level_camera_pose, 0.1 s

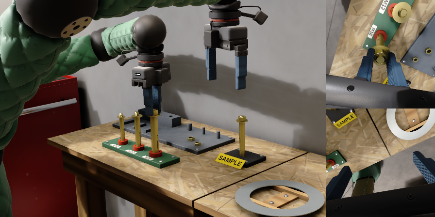R 129 256 1199, 0 100 0, 44 0 -90, 110. L -43 374 1401, 0 100 0, 59 0 81, 23. Camera 506, -1 26 97, 100 5 0
R532564550500600500544500410110 L489593600500600500559500581023

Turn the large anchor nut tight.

L489594600500600500559500581000
